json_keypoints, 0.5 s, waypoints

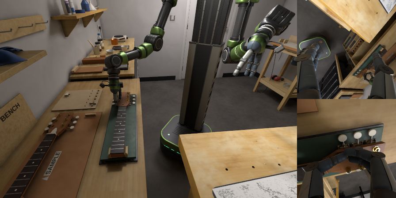R 649 -258 53, -12 -9 -99, -78 -60 15, 0, tips 0 -8 128, 12 4 128, -12 11 132. L 441 324 298, 27 -9 -96, 91 -31 29, 126, tips 0 75 145, 12 -74 147, -12 -74 147. Base. Camera 1137 335 557, -67 -49 -56, -58 81 -2
{"right": {"points": [664.2, -247.3, 171.8, 657.1, -251.7, 51.6, 641.4, -263.7, 54.7], "thumb": [0.0, -8.4, 128.4], "index": [11.5, 3.6, 127.9], "middle": [-11.5, 11.4, 132.0]}, "left": {"points": [408.1, 335.1, 413.3, 507.1, 301.4, 319.5, 374.5, 346.0, 277.3], "thumb": [0.0, 75.2, 145.4], "index": [11.5, -74.1, 146.5], "middle": [-11.5, -74.1, 146.5]}, "base": [0.0, 0.0, 0.000]}

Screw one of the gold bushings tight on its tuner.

{"right": {"points": [662.9, -247.4, 172.2, 659.5, -250.3, 51.6, 639.5, -266.4, 55.3], "thumb": [0.0, -12.8, 128.7], "index": [11.5, 7.7, 127.9], "middle": [-11.5, 15.2, 132.2]}, "left": {"points": [408.1, 335.1, 413.3, 507.0, 301.4, 319.4, 374.5, 346.1, 277.3]}, "base": [-0.1, 0.1, 0.000]}
